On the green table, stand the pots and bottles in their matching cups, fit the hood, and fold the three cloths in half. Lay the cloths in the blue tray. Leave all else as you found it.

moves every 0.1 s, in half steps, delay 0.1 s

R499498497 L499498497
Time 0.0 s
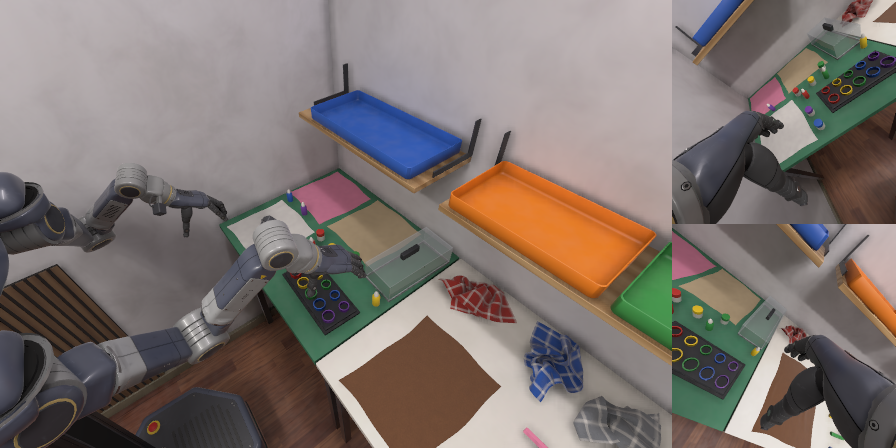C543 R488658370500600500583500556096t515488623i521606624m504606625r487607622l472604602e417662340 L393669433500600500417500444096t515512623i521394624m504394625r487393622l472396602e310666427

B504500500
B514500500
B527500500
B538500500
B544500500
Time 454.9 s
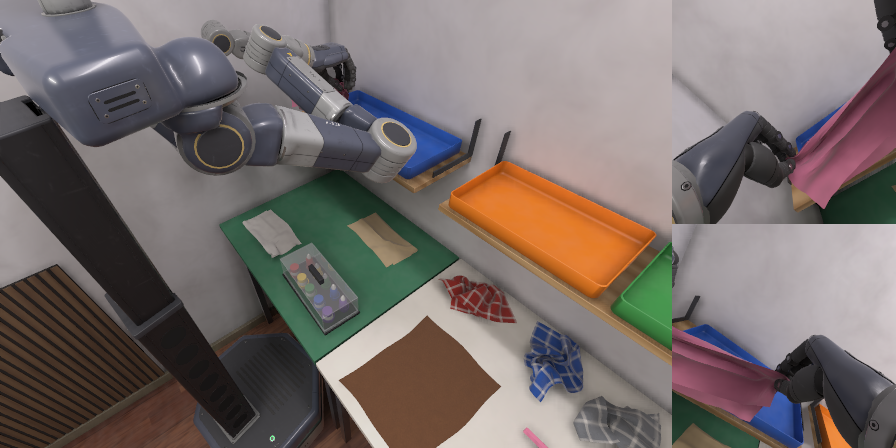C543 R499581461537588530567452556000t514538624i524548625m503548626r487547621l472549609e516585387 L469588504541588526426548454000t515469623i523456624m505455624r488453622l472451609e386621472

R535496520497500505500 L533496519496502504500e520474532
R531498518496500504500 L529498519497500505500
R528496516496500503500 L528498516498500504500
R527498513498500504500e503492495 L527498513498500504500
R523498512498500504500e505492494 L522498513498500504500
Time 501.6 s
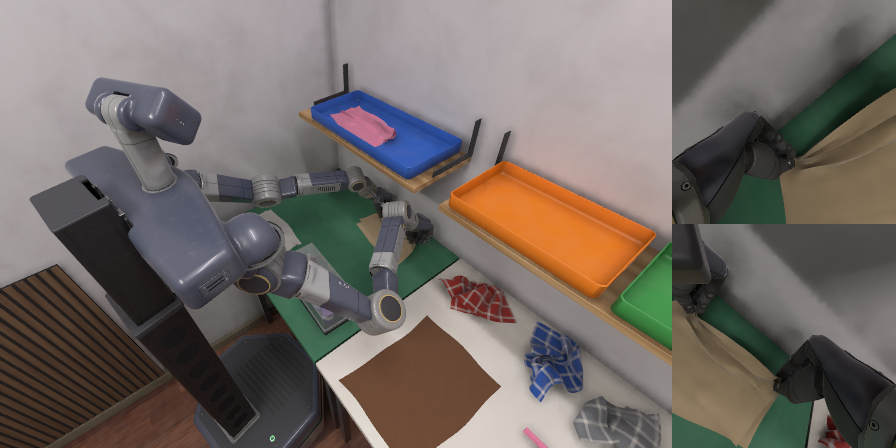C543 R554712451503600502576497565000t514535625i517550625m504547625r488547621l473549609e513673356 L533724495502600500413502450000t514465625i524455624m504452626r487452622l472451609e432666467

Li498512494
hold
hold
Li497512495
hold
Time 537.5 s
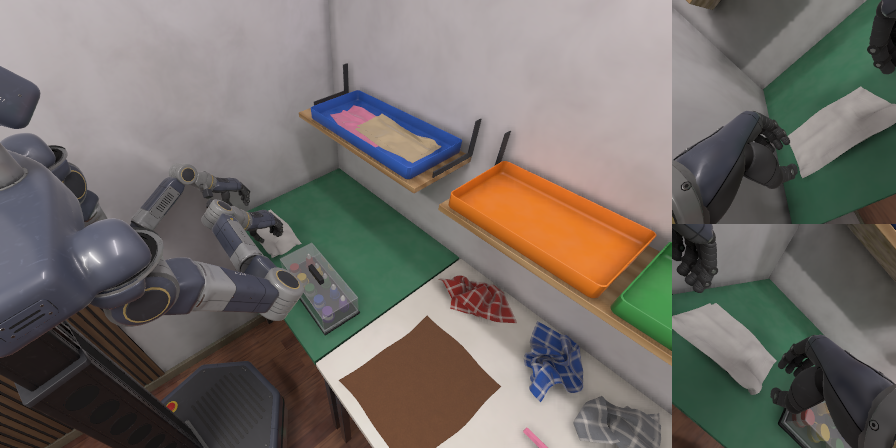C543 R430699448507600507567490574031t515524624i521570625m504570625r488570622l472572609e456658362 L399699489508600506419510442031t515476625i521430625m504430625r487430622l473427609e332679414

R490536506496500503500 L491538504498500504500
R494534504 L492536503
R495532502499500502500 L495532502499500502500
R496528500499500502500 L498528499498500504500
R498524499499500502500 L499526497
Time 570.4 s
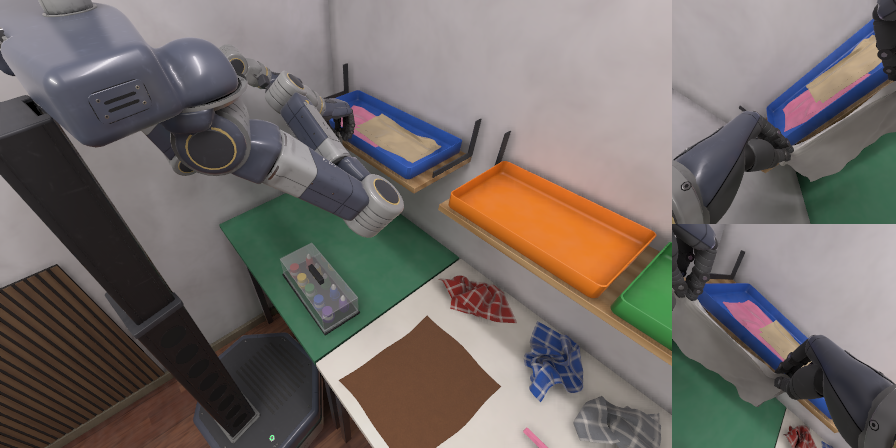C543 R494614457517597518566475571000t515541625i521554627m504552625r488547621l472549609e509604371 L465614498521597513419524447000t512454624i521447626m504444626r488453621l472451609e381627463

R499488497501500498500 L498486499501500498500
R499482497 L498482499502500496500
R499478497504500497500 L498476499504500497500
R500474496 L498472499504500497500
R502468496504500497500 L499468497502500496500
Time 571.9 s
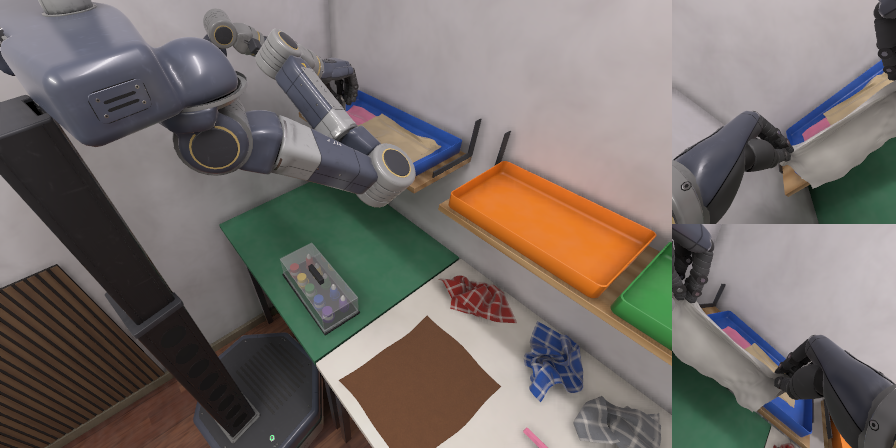C543 R498589457524593526564464568000t515541625i521554627m504552625r488547621l472549609e515593379 L468588498530593519422536450000t512454624i521447626m504444626r488453621l472451609e391617477

R533482514e512486490 L532484516
R536492518 L535492520
R538496519 L537496521
R538498519 L535496520500500500500
R538498519499500502500 L535498520
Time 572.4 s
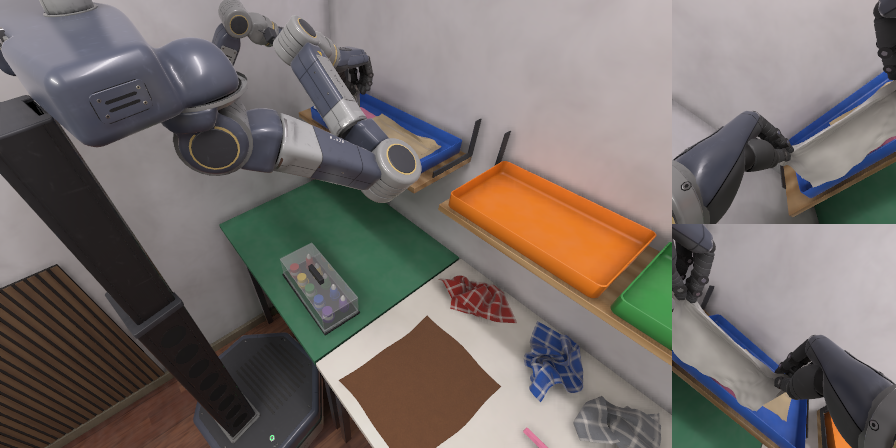C543 R507585462525593526564464568000t515541625i521554627m504552625r488547621l472549609e517590378 L478585503530593520421536450000t512454624i521447626m504444626r488453621l472451609e397611481

R538498519 L537498521500500500500
R538500519 L536498522
R538500519500500500500e505492494 L537498521499500502500
R538500519499500502500 L535500520
R538500519 L534500522e514478512
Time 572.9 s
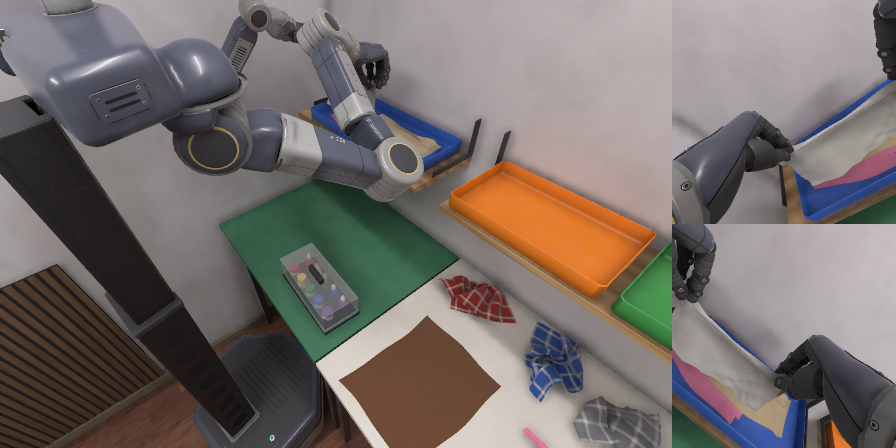C543 R517585468524594525564465569000t515541625i521554627m504552625r488547621l472549609e517589377 L489585509529594519421534449000t512454624i521447626m504444626r488453621l472451609e403606484

R537502521499500502500 L534502522499500502500
R537504521497500501500 L533502523
R535504520496500503500 L533504523498500504500
R534504522 L533504523498500504500
R532504521496500503500 L531504522498498504500
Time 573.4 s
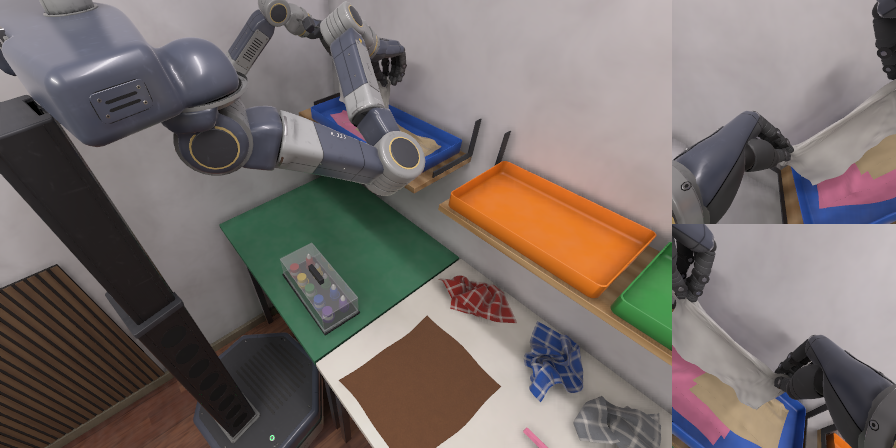C543 R528586474521595523565469569000t515541625i521554627m504552625r488547621l472549609e518587378 L499586515526595517420531449000t512454624i521447626m504444626r488453621l472451609e407600486

R531506518 L528504521498498504500
R528506516496500503500e502488510 L526504520498500504500
R524506514e503484513 L522506518
R522504513499500502500 L520504514499500502500
R521504513499500502500 L518504513498500504500
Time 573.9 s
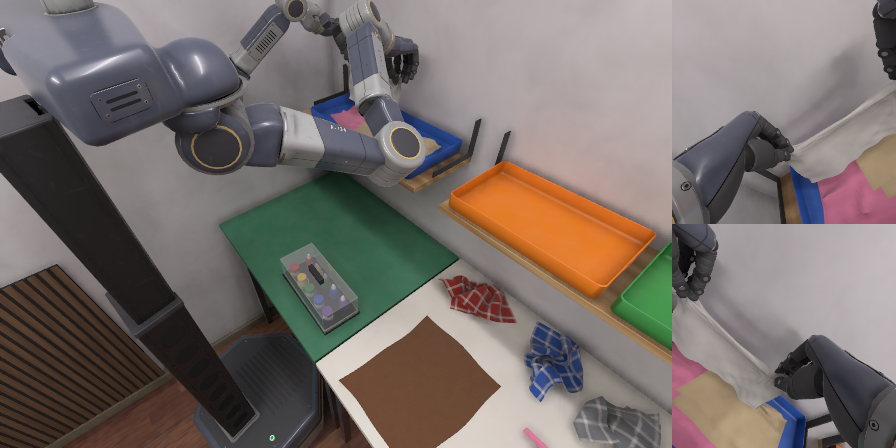C543 R535587479519596520565473570000t515541625i521554627m504552625r488547621l472549609e518583381 L507588520523596515419528448000t512454624i521447626m504444626r488453621l472451609e413594487

R519504512497500501500 L516502513
R515504510497502501500 L512502511499500502500
R514502507 L511502510
R511500505499500502500 L507502508
R507500504 L506500505500500500500
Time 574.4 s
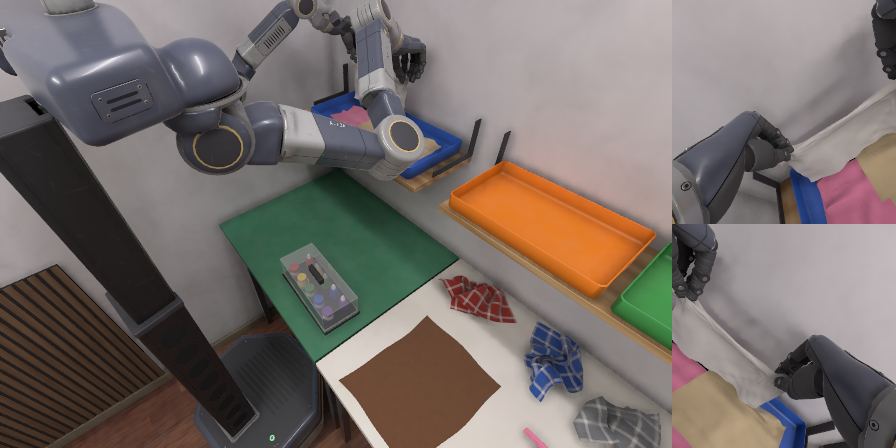C543 R540588483517597518566475571000t515541625i521554627m504552625r488547621l472549609e518582384 L511589523521597514418525448000t512454624i521447626m504444626r488453621l472451609e416590487

R505502503 L503498504
R504502500 L501500503
hold
L497500501499500502500
hold
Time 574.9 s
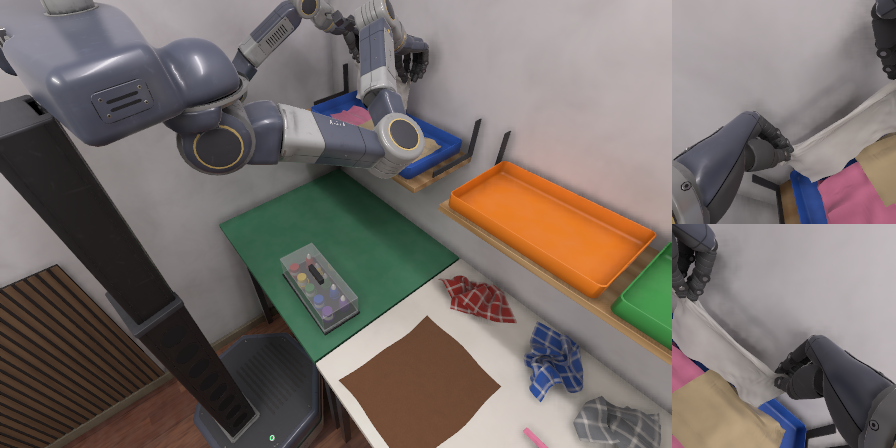C543 R542589483516597518566476571000t515541625i521554627m504552625r488547621l472549609e518581385 L513589524521597513418525448000t512454624i521447626m504444626r488453621l472451609e417589487

L496498498
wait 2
R498502499 L496500500
R500504500 L497502501
R500508500498502499500 L499506502
R500512500497502501500 L499510502
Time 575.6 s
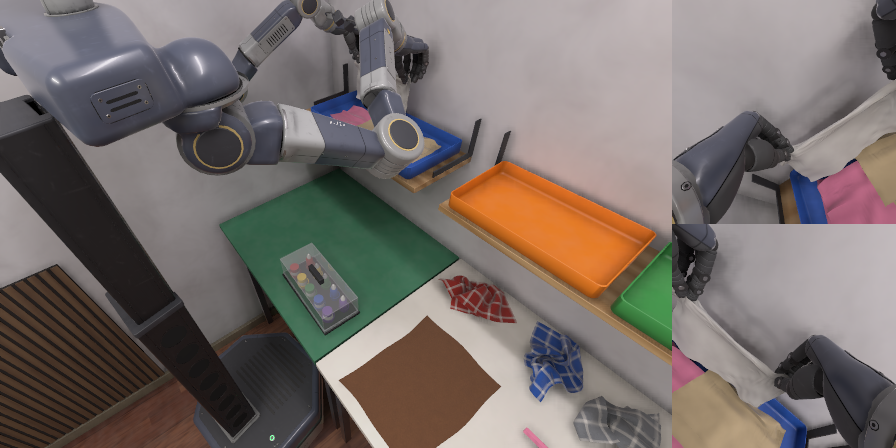C543 R542589484516597518566476571000t515541625i521554627m504552625r488547621l472549609e518582385 L513589524520597513418524448000t512453624i521447626m504444626r488453621l472451609e418589487

R502518501 L499514502499500502500
R502520501 L499516502
R499522497497502501500 L498518499499500502500
R498524495496502503500 L496522498498500504500
R494524495 L493522496
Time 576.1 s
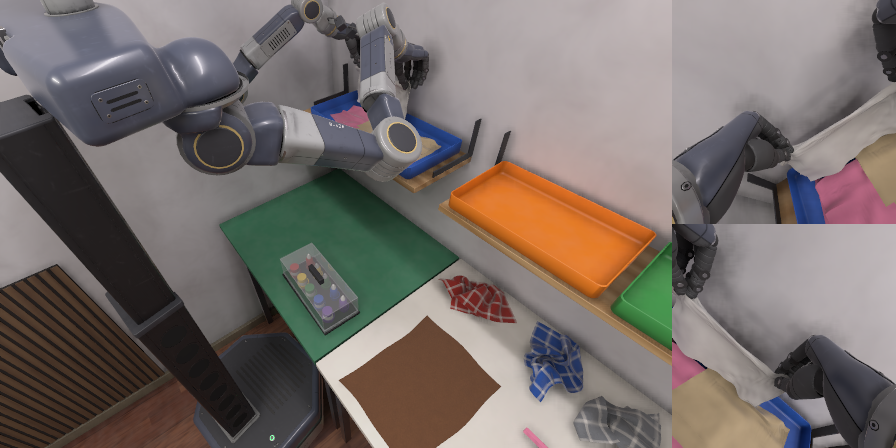C543 R543594484516597516567477570000t515541625i521554627m504552625r488547621l472549609e517584385 L514593525519597512418523447000t512453624i521447626m504444626r488453621l472451609e417590486

R490522493499500502500 L489520495499500502500
R488522492496500503500e500504496 L486520493498500504500
R488522489 L485520490
R486520488497500501500 L485520490499500502500
R486520488 L482520491498500504500
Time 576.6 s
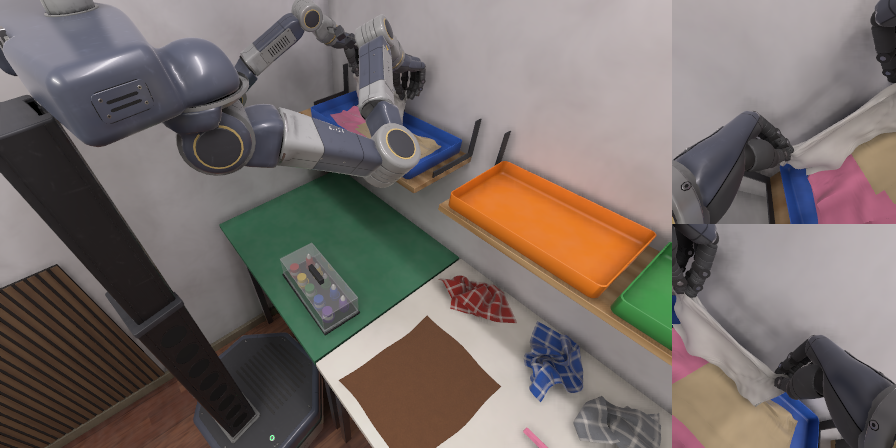C543 R541601483513598514568481571000t515541625i521554627m504552625r488547621l472549609e517586384 L512599523516598511417520447000t512453624i521447626m504444626r488453621l472451609e416593486

R485518490498500504500 L482520491
R483516489 L482518491499500502500
R484516487497500501500 L482518491
R484516487497500501500 L483516489499500502500
R483516489 L483518489498500504500
